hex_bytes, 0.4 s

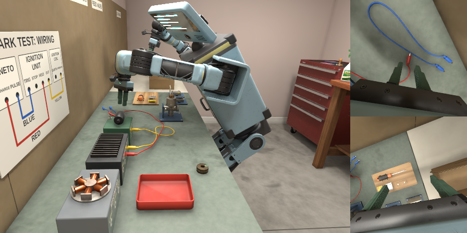R -170 171 1595, -30 95 1, 2 0 100, 110. L -271 374 1171, -10 99 -10, -74 0 68, 32. Base. Camera 436, 1 35 94, 100 -4 0

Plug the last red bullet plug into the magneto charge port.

80080080080080080000080B7FB881800800800B67800800800
